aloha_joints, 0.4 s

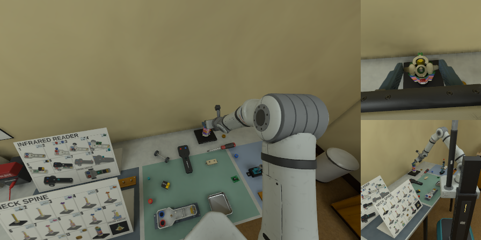R joints -48 42 103 -46 -15 -147, 494 542 165, 33 64 -69, 90 -44 1, 69. Torso joints 559. Base. Head 50 46. Camera -25 212 796, 45 53 -72, 77 -64 0
[-0.835, 0.740, 1.800, -0.806, -0.263, -2.557, 0.62, 0.559, 0.000, 0.000, 0.000, 0.873, 0.805]

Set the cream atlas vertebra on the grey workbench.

[-0.835, 0.714, 1.801, -0.877, -0.246, -2.484, 0.58, 0.559, 0.000, 0.000, 0.000, 0.872, 0.804]
